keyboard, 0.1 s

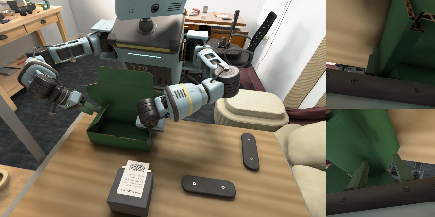R -289 512 551, 65 73 19, -74 57 35, 50. L -26 586 511, 6 92 39, -98 -1 18, 9. Base. Camera 627, 2 66 75, 100 -3 0

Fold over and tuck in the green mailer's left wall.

L> x2
